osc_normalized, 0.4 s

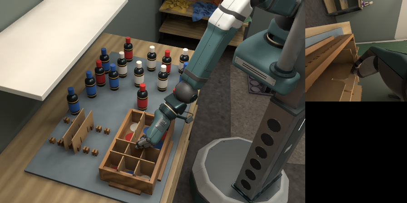R 88 683 900, 46 44 -77, -58 81 12, 0, tips 16 40 124, 18 52 126, 7 45 63. Base. Camera -410 1058 1690, 55 -47 -69, -62 -78 4

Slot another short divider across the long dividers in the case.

[0.001, 0.001, -0.018, 0.000, 0.000, 0.000, 1.00, 0.000, 0.000, 0.000, 0.000, 0.000, 0.000, 0.000, 0.000, 0.000, 0.000, 0.000, 0.000]
